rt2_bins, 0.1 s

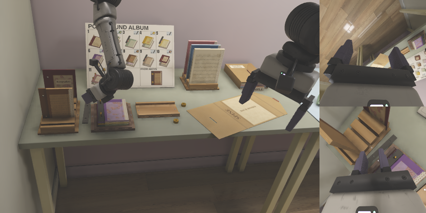R 283 -431 108, 1 -75 -66, -100 2 -3, 30. L 473 183 389, 9 -14 -99, -24 -96 12, 94. Base. Camera 1021 177 693, -77 -33 -54, -45 89 9

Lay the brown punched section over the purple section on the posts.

0 131 128 130 127 128 143 174 128 128 128 128 128 128 0 128 128 128
